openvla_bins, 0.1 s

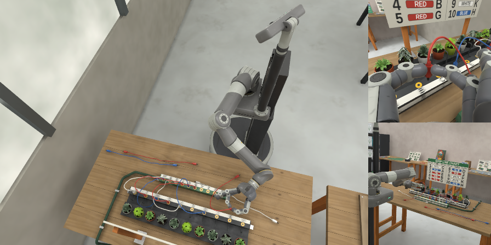R 258 481 1323, -71 69 -12, -66 -59 47, 5, tips 0 -17 158, 30 99 175, 0 12 160, -30 95 176. Base. Camera 1547, -9 -50 -86

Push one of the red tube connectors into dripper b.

128 141 131 127 126 137 0 128 128 128 128 128 128 128 128 128 128 128 128 128 128 128
